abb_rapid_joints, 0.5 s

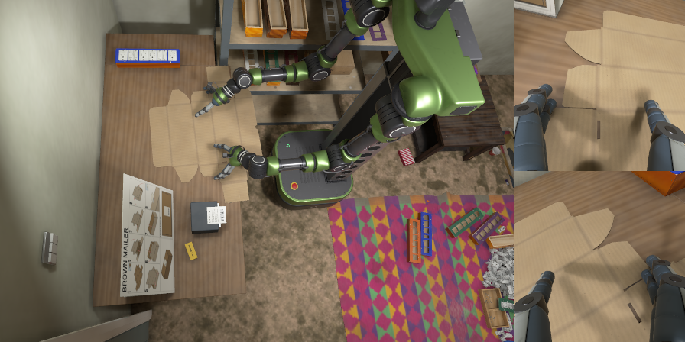R joints -6 7 87 33 -41 89, 681 -153 831, 65 -19 -73, -38 -92 -9, 126, tips 0 -75 146, 12 74 147, -12 69 148. L joints 2 4 90 54 -64 61, 638 146 830, 67 -9 -73, -2 -99 10, 126, tips 0 75 145, 12 -74 147, -12 -71 148. Torso joints 628. Base. Camera 733 693 2367, -16 -30 -94, -98 12 13
T_ROB_R: MoveAbsJ [-6.1,7.2,86.7,33.4,-41.4,89.4], vmax, fine, tool0;
T_ROB_R: g_MoveTo 126.1;
T_ROB_R: Set_thumb [0.0,-74.9,145.6];
T_ROB_R: Set_index [11.5,73.6,146.7];
T_ROB_R: Set_middle [-11.5,69.4,148.5];
T_ROB_L: MoveAbsJ [2.2,4.0,90.3,53.9,-64.2,61.3], vmax, fine, tool0;
T_ROB_L: g_MoveTo 126.1;
T_ROB_L: Set_thumb [0.0,75.2,145.4];
T_ROB_L: Set_index [11.5,-74.1,146.5];
T_ROB_L: Set_middle [-11.5,-70.7,147.6];
Set_torso [628.2];
Set_base [0.0,0.0,0.0];

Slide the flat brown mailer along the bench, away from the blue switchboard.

T_ROB_R: MoveAbsJ [-5.9,3.9,90.6,31.4,-40.6,92.7], vmax, fine, tool0;
T_ROB_R: Set_middle [-11.5,74.7,146.5];
T_ROB_L: MoveAbsJ [2.9,2.7,92.0,55.3,-68.3,58.7], vmax, fine, tool0;
T_ROB_L: Set_middle [-11.5,-74.7,147.0];
Set_base [-0.1,-0.1,0.0];
